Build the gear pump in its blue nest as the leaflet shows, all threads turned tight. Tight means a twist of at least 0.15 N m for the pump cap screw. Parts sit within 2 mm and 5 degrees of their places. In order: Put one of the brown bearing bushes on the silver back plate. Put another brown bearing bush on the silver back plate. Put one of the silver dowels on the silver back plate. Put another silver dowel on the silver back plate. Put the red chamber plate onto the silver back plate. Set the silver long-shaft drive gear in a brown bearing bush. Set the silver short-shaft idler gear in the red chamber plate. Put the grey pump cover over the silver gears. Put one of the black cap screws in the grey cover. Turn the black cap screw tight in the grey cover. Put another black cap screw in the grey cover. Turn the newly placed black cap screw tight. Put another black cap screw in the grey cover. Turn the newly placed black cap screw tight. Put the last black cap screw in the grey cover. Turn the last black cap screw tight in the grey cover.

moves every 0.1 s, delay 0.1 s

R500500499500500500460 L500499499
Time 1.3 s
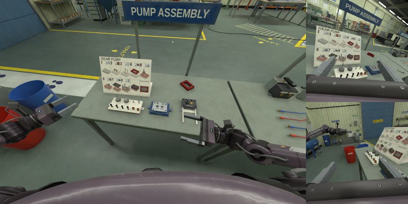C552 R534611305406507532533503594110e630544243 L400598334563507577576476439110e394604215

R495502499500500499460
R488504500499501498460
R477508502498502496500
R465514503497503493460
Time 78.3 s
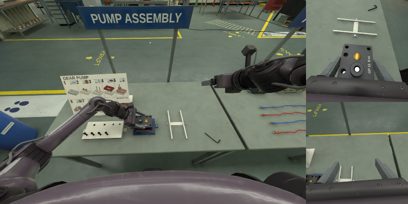C552 R570579343493571570599500510092e629547247 L486650330575566501502500400082e394599267

L499505498
hold
hold
L499501498500501501510
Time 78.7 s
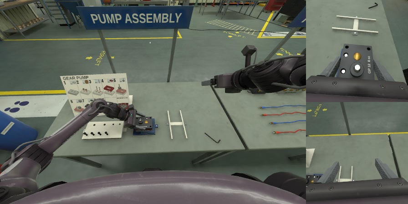C552 R570579343493571570599500510092e629547248 L486653330575566501502500400082e394599267

hold
hold
hold
L499501498500500500500
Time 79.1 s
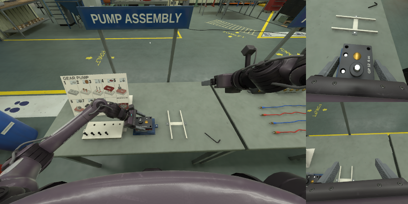C552 R570579343493571570599500510092e629547248 L486653330575566501501500400092e394599267

hold
hold
hold
L500491499
L499482499
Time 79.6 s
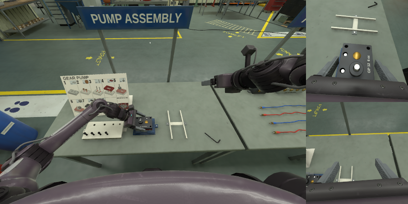C552 R570579343493571570599500510092e629547248 L486653330575566501501499400092e394599267

L493472498
L487467496498498501460
L484476494486487503460
L482489494473475506460e492490501
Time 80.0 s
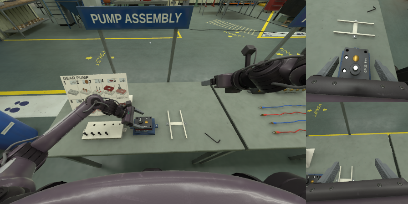C552 R570579343493571570599500510092e629547248 L482641329574568501506496400092e390595266

L482496495467468507500e491485504
L483498495466464508460e489481506
L482500494467462509460e490481505
L480500494468461509471e491482504
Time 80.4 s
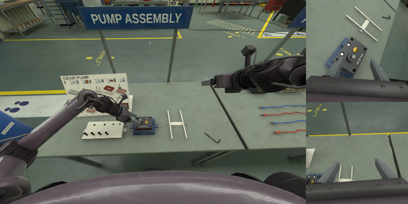C552 R570579343493571570599500510092e629547248 L475639327565576501554455428054e385587268

L479501493469459509500e491481503
L478502493471458509500e491482502
L476502494473457509500e492485500
L476502493474456509500e494486501
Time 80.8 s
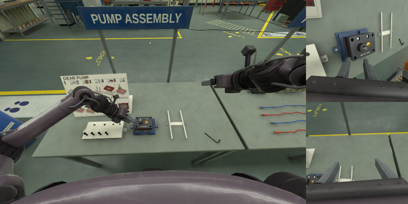C552 R570579343493571570599500510092e629547248 L465640325552585501585448498032e381579268

L476502493476455509500e494486500
L476502493477454509500e494485500
L476502493479453508500e494482501
L476502493481453509500e495484501
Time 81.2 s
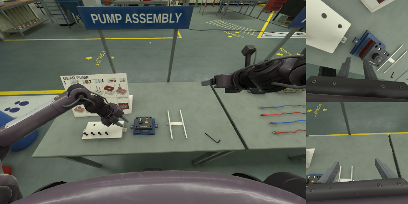C552 R570579343493571570599500510092e629547248 L455642322540592501567471569032e378572267

L476501493482452509500e496486501
L476501492484452509500e497486501
L476502493486451509500e497486501
L476502493488451509500e498486502
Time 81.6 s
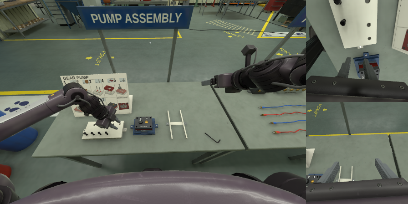C552 R570579343493571570599500510092e629547248 L444643320526597500504499600032e376565267

L476501493490450509500e499488502
L477501493491450509500e499488502
L479503493493450509500e500487504
L480504494495451509500e502487507
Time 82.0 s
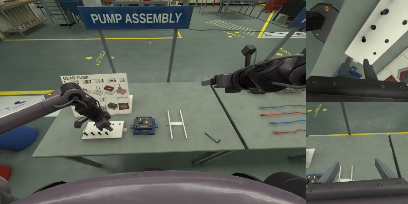C552 R570579343493571570599500510092e629547248 L434644317512599500433508574032e375560267

L481506495497457508500e501489505
L483509495499467506500e501496502
L489513496500481504500e500500501
L494514496e501505501
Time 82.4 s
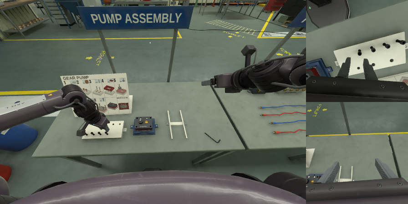C552 R570579343493571570599500510092e629547248 L426647315501600500403501525032e375557268

L498508498e501502502
L500503499e501501502
hold
hold
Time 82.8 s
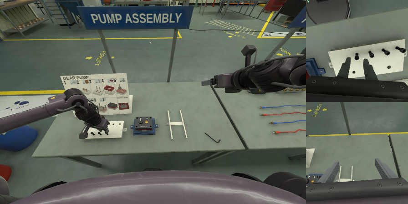C552 R570578343493571570599500510092e629547248 L425650315500600500403500523032e375558268

hold
hold
L499505498500500500492
L499511498
L500514498
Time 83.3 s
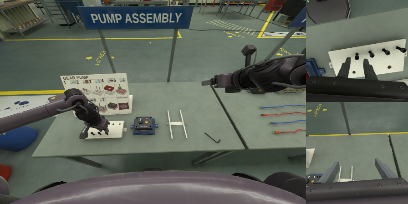C552 R570578343493571570599500510092e629547248 L425652315500600500403500523032e375558268

L500512499
L500507499
hold
hold
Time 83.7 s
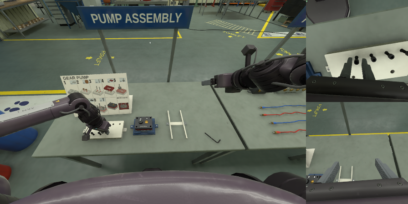C552 R570578343493571570599500510092e629547248 L425656315500600500403500523024e375560268

L500499499500500500476
hold
hold
hold
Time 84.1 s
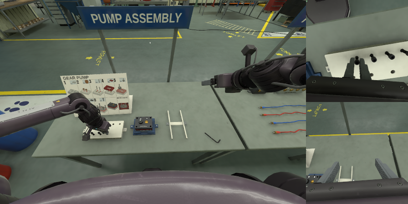C552 R570578343493571570599500510092e629547248 L425656315500600500403500523012e375560268

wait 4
L501500499
hold
hold
hold
L500487499
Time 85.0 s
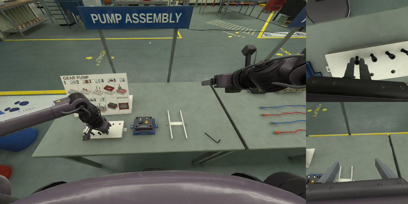C552 R570578343493571570599500510092e629547248 L426656315500600500403500523012e376560269

L502475500
L510471504500499500500e503488509
L521474509500498500500e510487521
L535478516500497500500e519483535
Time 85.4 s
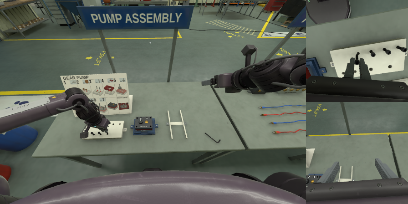C552 R570578343493571570599500510092e630546248 L429647317500600500403500522012e377555272

Re500499501 L545483521500496500500e529477545
L548485523500496500500e536472546
L548485522500496500500e539473541
L547485521500496500500e542480536
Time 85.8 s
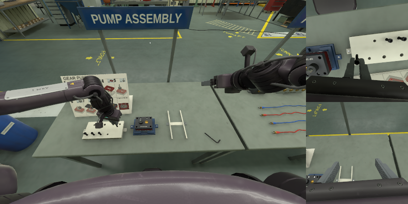C552 R570579343493571570599500510092e629547248 L448640326500600500401500517012e392545290

L547486521500496499500e546482532
L545491520500496499500e544488527
L540497518501496500500e539499522
L525507511e526506514
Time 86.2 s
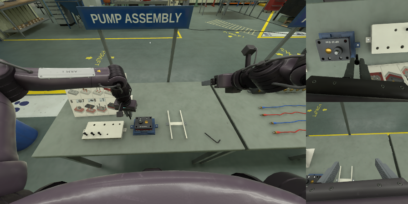C552 R570578343493571570599500510092e629547248 L466635334500600499401500511012e406539300

L509514504500499499500
L499510500
hold
hold
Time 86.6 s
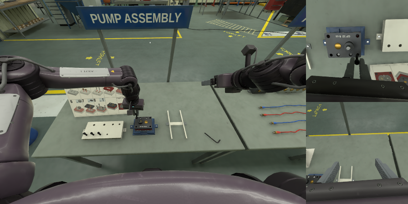C552 R570578343493571570599500510092e629547248 L473639337500600499400500509012e412542303

hold
L501504499
L500509500501500501500
L499512500
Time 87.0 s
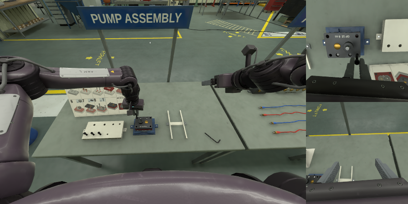C552 R570578343493571570599500510092e629547248 L473640337500600500400500509012e413543304

L498513499
L498514498
L499514498
L500512498
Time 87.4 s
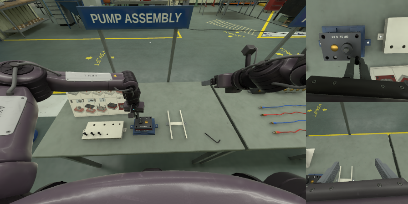C552 R570578343493571570599500510092e629547248 L473646337499600500400499509012e414546305

L499510498
L499505499
hold
hold
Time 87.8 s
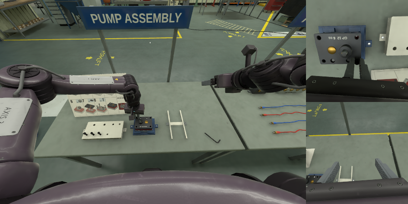C552 R570578343493571570599500510092e629547248 L473650337499600501400499509012e415548305

hold
L499501499499523500500e506493502
L499501499499547500500
L499501499500555500500
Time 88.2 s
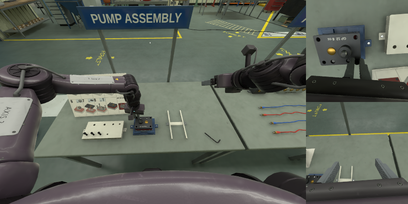C552 R570578343493571570599500510092e629547248 L473650337499600500403499522012e416546306

L500501499500555500500e510485502
L500501498500555500500
L500501498500555500500
L500501498499556500500e510487501
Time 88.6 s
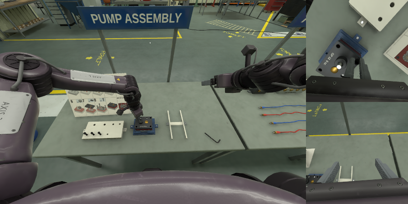C552 R570578343493571570599500510092e629547248 L473650338499600500460499592012e419539306

L500501498500556500500e507493501
L500501498500555500500
L500501498499555500500e503501501
L500501497499556500500e499506501
